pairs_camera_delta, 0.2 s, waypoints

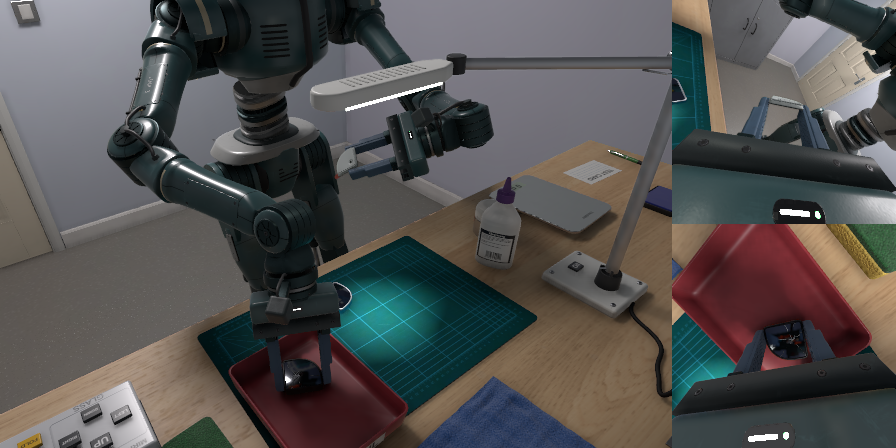R -45 205 631, 9 97 22, -98 12 -13, 52. L 33 -111 830, -94 26 22, -13 -86 50, 41. Camera 535, -3 -84 -54

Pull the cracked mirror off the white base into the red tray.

R: position x=+1 y=+2 z=+2 rotation rx=+0.0 ry=+0.0 rz=-0.1 grip=+12 | L: position x=+0 y=+0 z=+0 rotation rx=+0.0 ry=+0.0 rz=+0.1 grip=-8
